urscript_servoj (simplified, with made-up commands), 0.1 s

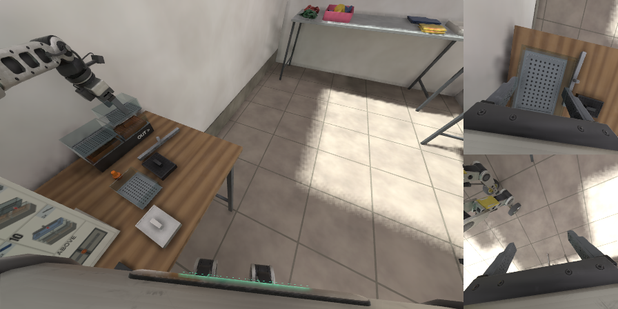R joints 75 102 -56 130 -75 103 -29, 259 -390 283, 0 0 -100, 86 -51 0, 103. L joints 89 50 -100 39 -73 71 -37, 581 490 158, 23 -11 -97, -40 -91 0, 89. Torso joints 427. Base. Head 5 52. Camera 115 7 513, 61 5 -79, 9 -100 0
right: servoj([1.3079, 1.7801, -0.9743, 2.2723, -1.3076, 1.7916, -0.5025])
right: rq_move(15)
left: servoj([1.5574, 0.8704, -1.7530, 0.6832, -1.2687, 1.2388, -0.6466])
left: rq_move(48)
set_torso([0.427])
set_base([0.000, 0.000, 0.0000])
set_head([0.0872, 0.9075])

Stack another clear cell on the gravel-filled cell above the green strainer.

right: servoj([1.3077, 1.7808, -0.9748, 2.2720, -1.3075, 1.7911, -0.5034])
left: servoj([1.5098, 0.8605, -1.7456, 0.6670, -1.2603, 1.1980, -0.6601])
left: rq_move(71)
set_base([0.000, 0.000, 0.0002])
set_head([0.0849, 0.9079])
